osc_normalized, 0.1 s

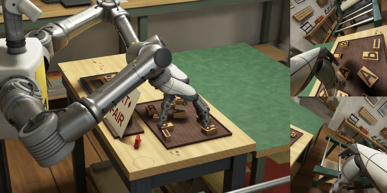R 560 -387 267, 0 0 -100, 100 0 0, 104, tips 9 -10 133, 25 112 135, 7 113 135, -11 113 131. L 626 135 72, -3 0 -100, -86 51 2, 35, tips 13 -15 134, 16 -85 135, 7 -47 80, -11 -44 71. Base. Camera 355 -1580 928, 8 90 -44, 100 -9 0

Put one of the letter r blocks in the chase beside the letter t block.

[0.000, -0.003, -0.001, 0.000, 0.000, 0.000, -1.00, 0.000, 0.000, 0.000, 0.000, 0.000, 0.000, 0.000, 0.000, 0.000, 0.000, 0.000, 0.000, 0.095, -0.134, -0.003, -0.001, 0.009, 0.213, 0.33, 0.000, 0.000, 0.000, 0.000, 0.000, 0.000, 0.000, 0.000, 0.000, 0.000, 0.000, 0.000, 0.000, 0.000, 0.000]
